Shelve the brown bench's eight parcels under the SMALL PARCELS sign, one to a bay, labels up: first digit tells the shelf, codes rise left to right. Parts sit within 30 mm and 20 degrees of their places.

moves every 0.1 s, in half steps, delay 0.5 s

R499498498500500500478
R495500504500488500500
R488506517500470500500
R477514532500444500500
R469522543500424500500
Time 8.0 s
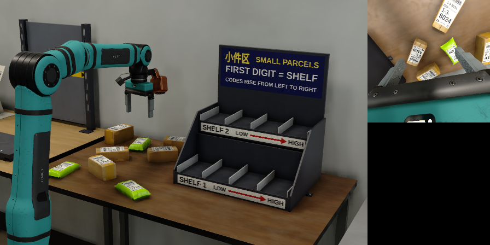C516 R464628734500600500423500564110

R462526552500406500500
R459528559500392500500
R457528564501382502500
R456532566501376502500
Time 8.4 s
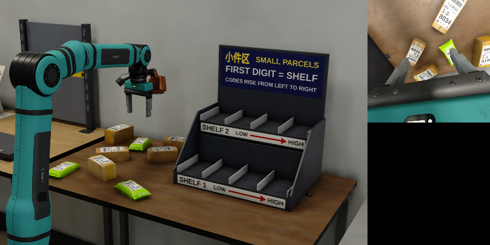C516 R463629735500600500417500556088

R454534567501372502500
R452534568501368502500
R451534571501366502500
R451534571501364502500
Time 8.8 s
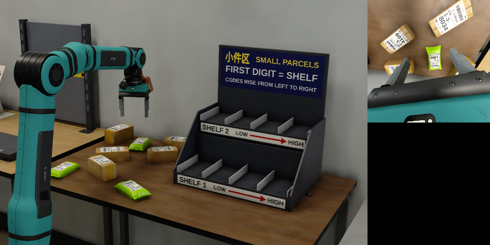C516 R457634744501600499400501504088

R451536571501366502500
R451534571503366501500
R453532570503370501500
R456532566500374500500
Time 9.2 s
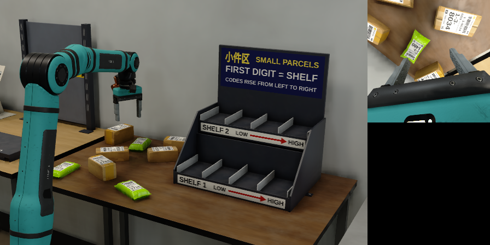C516 R449640756500600499424500435088

R458530561500384500500
R460528558500392500500
R465524549501406502500
R469518543500422500500
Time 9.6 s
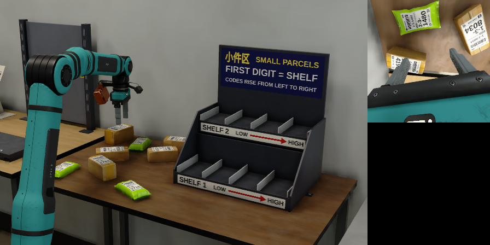C516 R441646769500600500493500400088

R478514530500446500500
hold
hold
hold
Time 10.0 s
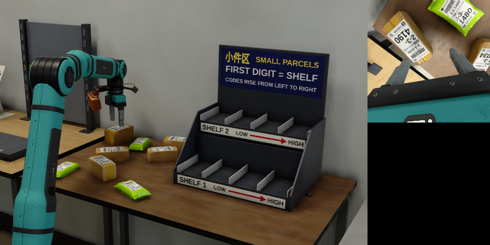C516 R434652780500600500557500418088

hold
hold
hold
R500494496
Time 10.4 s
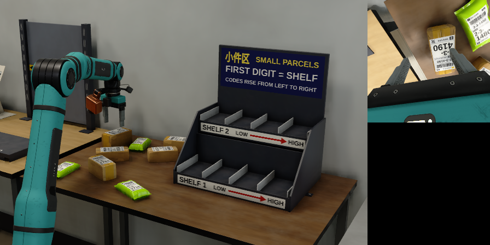C516 R431654785500600500579500439088

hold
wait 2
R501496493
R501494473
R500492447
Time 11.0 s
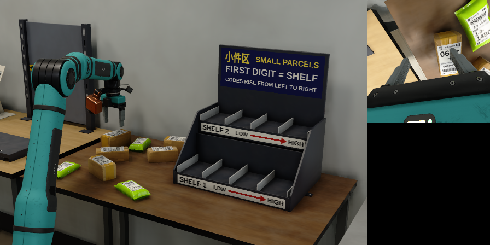C516 R431654785500600500579500439088

R500492423500502500500
R499496410500504500500
R498508413
R496520425500504500500
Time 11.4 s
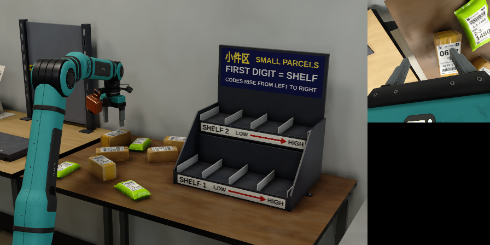C516 R431654784500600500579500439088

R497534451
R499544474
R500550491
R501552497
